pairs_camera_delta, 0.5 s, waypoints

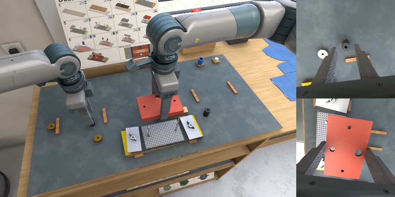R 38 18 595, 0 61 80, -23 -77 59, 88. L -213 64 648, 0 61 79, -23 -77 60, 39. Base. Camera 632, 0 -61 -79

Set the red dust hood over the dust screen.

R: position x=+12 y=+40 z=-23 rotation rx=-0.4 ry=+0.5 rz=+0.3 grip=-11 | L: position x=+0 y=+0 z=+0 | base forward=+0 left=+0 turn_left=+0.0
